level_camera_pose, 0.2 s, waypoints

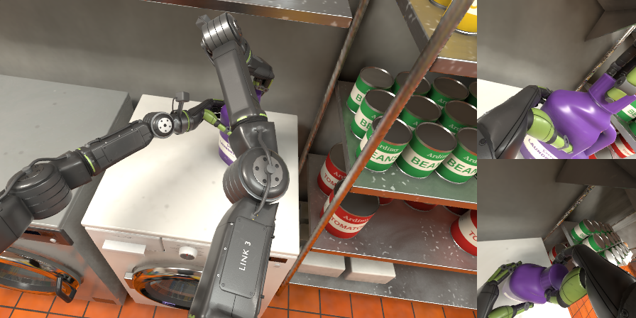R 69 515 635, -1 100 0, 82 1 57, 50, tips 15 13 124, 23 77 125, 6 80 125, -11 43 56, -22 42 51. L 35 629 648, 92 38 -5, -6 0 -100, 96, tips 14 7 125, 21 -109 123, 4 -106 125, -13 -105 122, -28 -101 104. Camera 791, 6 78 63, 100 -8 0
R517629409499600500582501557050t500500500i500500500m500500500r500500500l500500500 L509657412592538495494500400096t500500500i500500500m500500500r500500500l500500500

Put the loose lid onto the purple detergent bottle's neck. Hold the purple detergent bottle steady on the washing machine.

R517629408499600500578501562051t500498500i500502500m500502500r501500500l501498501 L509657412592538495495500400084t501494502i500503501m500504501
